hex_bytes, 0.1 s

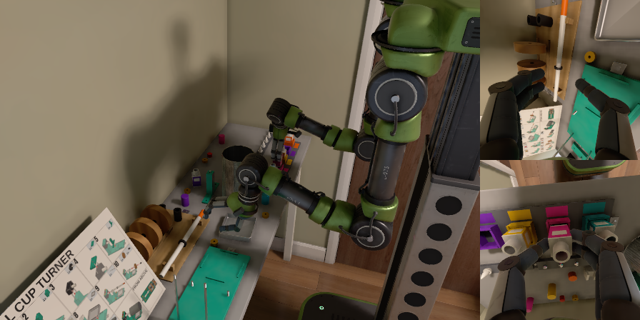R 170 874 1437, -3 100 -4, -31 -5 -95, 27, tips 0 -22 145, 12 22 146, -12 22 147. L -61 823 966, -68 71 21, 67 71 -21, 47, tips 0 33 145, 12 -31 147, -12 -31 147. Base. Camera 1751, 1 53 85, 100 -2 0

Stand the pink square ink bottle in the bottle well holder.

80380281E800800800E7E8008008008008008008008008008008008008008008009FD800800800800800800800800800800800800
